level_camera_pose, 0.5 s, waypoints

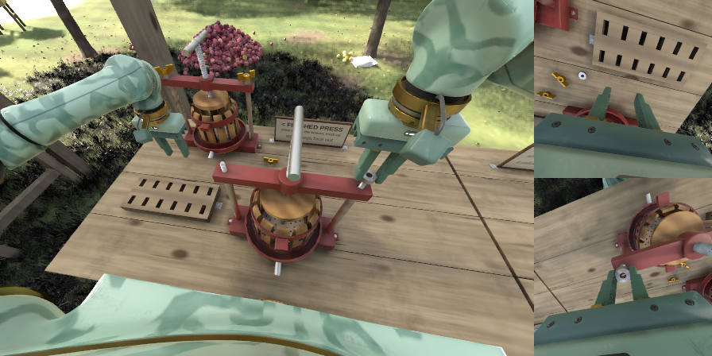R 180 252 193, 0 100 -2, -97 0 22, 23. L -265 390 379, 1 100 0, -99 1 14, 42. Base. Head 9 54. Camera 1369, 0 81 59, 100 0 0
R545563298500600498403500522023 L434597345501600500401501514042 B500500500 E500500

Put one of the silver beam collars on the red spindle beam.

R545566298500600498403500522000 E499500
